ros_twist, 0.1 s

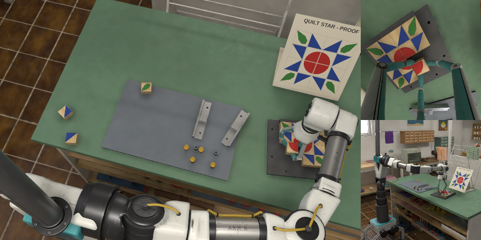R 469 -607 45, -1 0 -100, -63 78 1, 39, tips 0 -27 199, 20 11 198, -24 14 199. Base. Camera -82 -333 1333, 39 10 -91, 25 -97 0

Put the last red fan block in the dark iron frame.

twist: {linear: {x: 0.003, y: -0.001, z: -0.024}, angular: {x: 0.00, y: 0.00, z: 0.00}}
gripper: {position: 0.025}
thumb: {thumb_x: 0.000, thumb_y: -0.023, thumb_z: 0.006}
index: {index_x: 0.020, index_y: 0.010, index_z: 0.014}
middle: {middle_x: -0.030, middle_y: 0.030, middle_z: 0.010}
cmd_vel: {linear: {x: 0.000, y: 0.000}, angular: {z: 0.00}}
